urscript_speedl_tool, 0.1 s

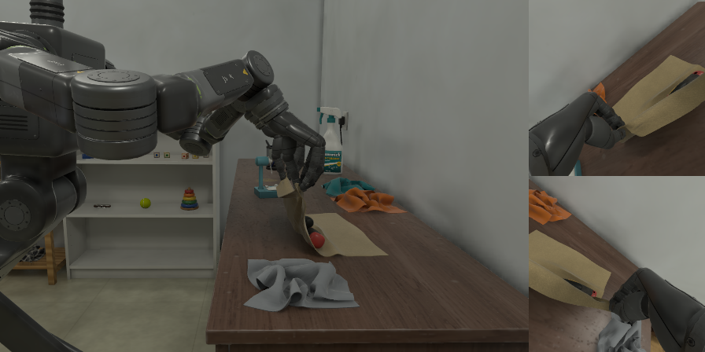R 74 161 801, -1 100 0, 100 1 3, 0, tips 14 39 125, 19 47 124, 3 50 126, -13 47 122, -28 49 110. L 62 190 1037, 0 100 0, -100 0 -4, 0, tips 15 -34 125, 21 -48 125, 5 -49 126, -13 -47 122, -27 -49 109. Base. Camera 1108, 0 18 98, 100 -1 0

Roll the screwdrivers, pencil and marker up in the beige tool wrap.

speedl(in_tool([-0.001, 0.026, -0.023, 0.00, 0.00, 0.00]), a=5) # right
rq_move(255) # right
set_thumb([0.000, 0.000, 0.000]) # right
set_index([0.000, 0.000, 0.000]) # right
set_middle([0.000, 0.000, 0.000]) # right
set_ring([0.000, 0.000, 0.000]) # right
set_little([0.000, 0.000, 0.000]) # right
speedl(in_tool([0.002, -0.024, -0.024, 0.00, 0.00, 0.00]), a=5) # left
rq_move(255) # left
set_thumb([0.000, 0.000, 0.000]) # left
set_index([0.000, 0.000, 0.000]) # left
set_middle([0.000, 0.000, 0.000]) # left
set_ring([0.000, 0.000, 0.000]) # left
set_little([0.000, 0.000, 0.000]) # left
set_base([0.000, 0.000, 0.00])
